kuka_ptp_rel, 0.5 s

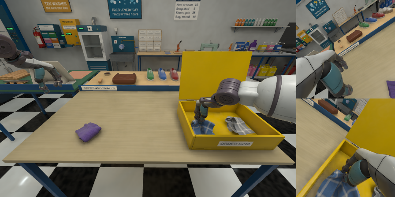R joints 137 63 -113 113 65 -59 58, 733 -299 73, -10 0 -99, 99 1 -10, 0, tips 23 47 154, 35 64 155, 8 60 154. L joints 148 71 -107 91 -95 62 -158, 799 519 254, 0 1 -100, -100 0 0, 60, tips 21 -18 153, 34 -98 155, 9 -98 155. Torso joints 363. Base. Head 0 32. Camera 247 0 516, 85 0 -52, 0 -100 0

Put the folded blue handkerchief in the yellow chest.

R: PTP_REL {A1 -3.35, A2 -5.86, A3 -0.18, A4 -10.17, A5 5.23, A6 2.45, A7 -5.19}
L: PTP_REL {A1 -0.34, A2 0.01, A3 -0.18, A4 0.08, A5 -0.13, A6 -0.31, A7 0.12}
L: GRIP(59.9)
SET_torso({t1 3.6})
